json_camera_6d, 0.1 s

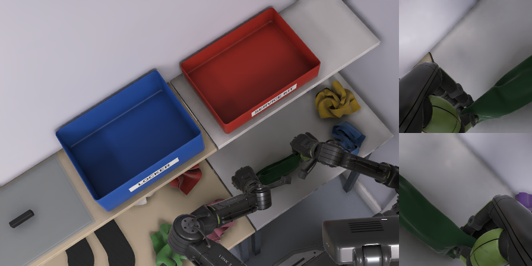R 347 77 1954, 10 36 93, -65 -68 33, 0, tips 16 34 123, 22 49 125, 3 45 124, -12 47 121, -28 49 109. L 172 173 1932, 9 36 93, 42 83 -36, 0, tips 16 -33 123, 21 -48 125, 3 -45 125, -13 -47 122, -28 -49 109. Base. Camera 1932, -10 -37 -92
{"right": {"position": [0.347, 0.077, 1.954], "rotation": [-0.754, 0.636, -0.166, -0.650, -0.683, 0.334], "gripper": 0.000, "thumb": [0.016, 0.034, 0.123], "index": [0.022, 0.049, 0.125], "middle": [0.003, 0.045, 0.124], "ring": [-0.012, 0.047, 0.121], "little": [-0.028, 0.049, 0.109]}, "left": {"position": [0.172, 0.173, 1.932], "rotation": [0.901, -0.427, 0.078, 0.424, 0.829, -0.364], "gripper": 0.000, "thumb": [0.016, -0.033, 0.123], "index": [0.021, -0.048, 0.125], "middle": [0.003, -0.045, 0.125], "ring": [-0.013, -0.047, 0.122], "little": [-0.028, -0.049, 0.109]}, "base": [0.000, 0.000, 0.000]}

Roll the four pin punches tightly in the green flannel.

{"right": {"position": [0.361, 0.097, 1.949], "rotation": [-0.753, 0.636, -0.166, -0.649, -0.680, 0.340], "gripper": 0.000, "thumb": [0.019, 0.066, 0.108], "index": [0.019, 0.029, 0.115], "middle": [0.005, 0.037, 0.119], "ring": [-0.012, 0.047, 0.121], "little": [-0.028, 0.049, 0.109]}, "left": {"position": [0.185, 0.193, 1.927], "rotation": [0.901, -0.426, 0.078, 0.423, 0.827, -0.370], "gripper": 0.000, "thumb": [0.019, -0.067, 0.108], "index": [0.018, -0.028, 0.114], "middle": [0.006, -0.036, 0.119], "ring": [-0.013, -0.047, 0.122], "little": [-0.028, -0.049, 0.109]}, "base": [0.000, 0.000, 0.000]}
